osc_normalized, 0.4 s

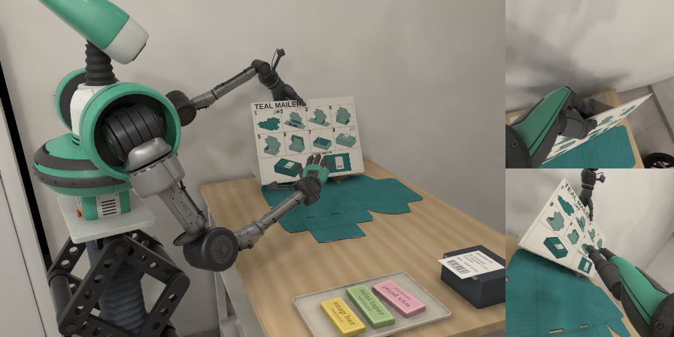R 596 -67 104, 49 45 -74, 55 50 67, 31, tips 61 100 76, 26 142 98, 4 152 104, -17 142 101, -39 121 88. L 775 219 301, 57 -60 -56, -34 -79 51, 0, tips 15 -39 124, 19 -51 126, 5 -51 123, -12 -50 121, -27 -49 109. Base. Camera -168 -1026 624, 46 81 -35, 86 -51 -5

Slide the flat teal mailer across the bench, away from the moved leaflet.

[0.000, 0.000, 0.000, 0.000, 0.000, 0.000, 1.00, -0.205, -0.328, 0.041, -0.050, -0.541, 0.141, 0.012, -0.658, -0.177, 0.044, -0.651, -0.167, 0.108, -0.526, -0.097, 0.000, 0.000, 0.000, 0.000, 0.000, 0.000, 1.00, 0.000, 0.000, 0.000, 0.000, 0.000, 0.000, 0.000, 0.000, 0.000, 0.000, 0.000, 0.000, 0.000, 0.000, 0.000, 0.000, 0.000, 0.000]
